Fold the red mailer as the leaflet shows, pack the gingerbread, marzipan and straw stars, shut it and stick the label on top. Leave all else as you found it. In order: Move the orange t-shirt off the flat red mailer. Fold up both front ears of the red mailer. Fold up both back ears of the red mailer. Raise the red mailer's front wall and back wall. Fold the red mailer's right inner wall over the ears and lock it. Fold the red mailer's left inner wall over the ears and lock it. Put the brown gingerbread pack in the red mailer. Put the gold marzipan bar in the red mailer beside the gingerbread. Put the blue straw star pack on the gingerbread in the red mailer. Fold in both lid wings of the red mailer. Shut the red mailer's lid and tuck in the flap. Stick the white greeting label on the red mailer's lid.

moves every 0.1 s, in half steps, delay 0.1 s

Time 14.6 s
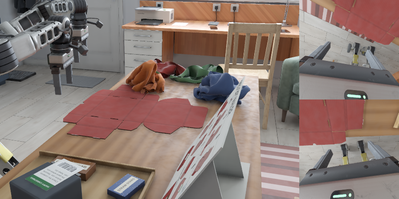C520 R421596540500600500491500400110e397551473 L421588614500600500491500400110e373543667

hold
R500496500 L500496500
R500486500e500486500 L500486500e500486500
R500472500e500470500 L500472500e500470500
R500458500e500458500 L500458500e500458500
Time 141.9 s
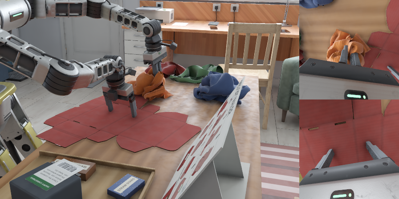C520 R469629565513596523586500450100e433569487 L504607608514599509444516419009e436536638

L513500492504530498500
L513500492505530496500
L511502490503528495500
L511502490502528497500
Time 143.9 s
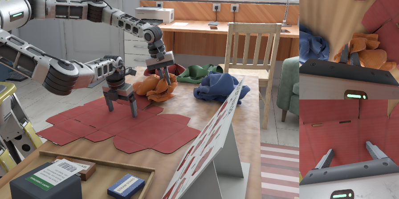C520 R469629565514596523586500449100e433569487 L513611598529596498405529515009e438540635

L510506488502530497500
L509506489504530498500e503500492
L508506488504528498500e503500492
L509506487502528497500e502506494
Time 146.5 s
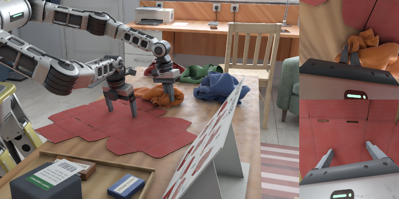C520 R469629565513597523587500450100e433569487 L517626590518598493427519565009e441551617

R502502501500486500500 L478510533
R501502498500482500500 L476510532
R501502498500482500500 L475510534
R502502501500482500500 L473510535e491490539
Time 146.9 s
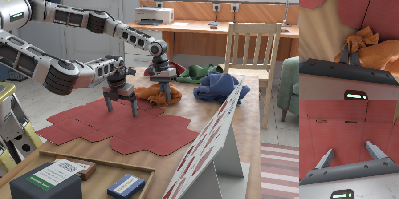C520 R469629565511597524591500458100e433569487 L513626595518598492427519566009e439550626

R502502501500482500500 L473510535
R500502500500482500500 L472510532
R500502500500482500500 L472510532
R502502501500482500500 L470508531
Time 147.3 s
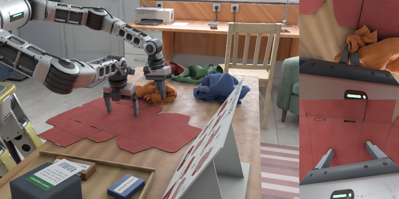C520 R469629565508597525595500470100e434568487 L508626601519598492427519566009e437548634

R502502501500482500500 L469510530
R502502501500482500500 L468510527
R500502500500482500500 L468510527
R500502500500482500500 L466510526
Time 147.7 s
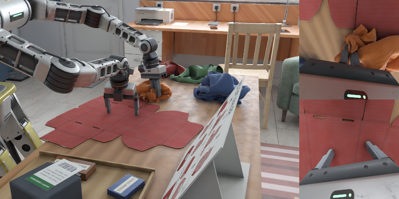C520 R469629565505597526599500483100e434568487 L503626606519598492427519566009e433547642

R500502500500482500500 L467510524
R500502500500488500500 L476510518
hold
hold
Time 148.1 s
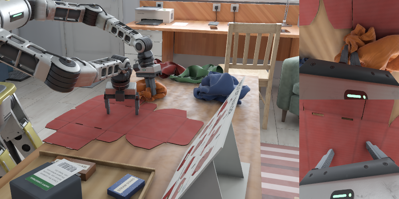C520 R469629565502597526600500495100e434567488 L498626609519598492427519566009e430546647

L494510506
hold
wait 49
L494506506501500503526
L494502506
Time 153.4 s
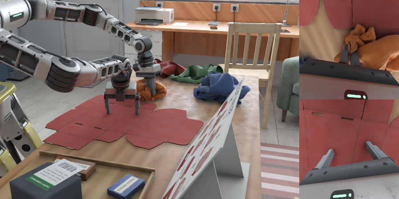C520 R469629565501597526600500495100e434567488 L498626609518598492427519566010e430546647

hold
L496500507503498502503
L498464503504494505500
L499420502502488508503e505458503
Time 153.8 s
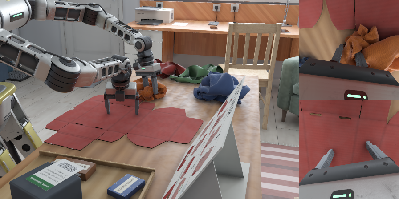C520 R469629565501597526600500495100e434567488 L497624610517598493427518566037e430545648

L503394499501486510500e503444502
L503392502502486508500
L501396510502486508500
L494402527502486511505
